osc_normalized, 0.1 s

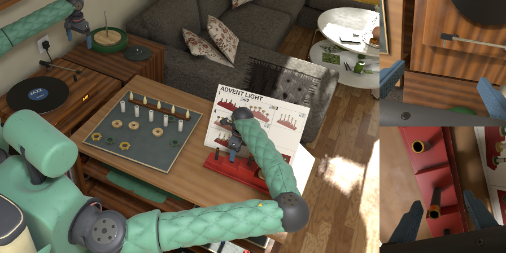R 759 -378 109, 0 0 -100, 100 3 0, 62. L 860 544 290, 0 0 -100, 0 100 0, 110. Camera -398 -708 1361, 66 32 -69, 49 -87 6

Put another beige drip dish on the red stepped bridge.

[0.004, 0.148, -0.002, 0.000, 0.000, 0.000, -0.13, -0.001, 0.001, 0.000, 0.000, 0.000, 0.000, -1.00]
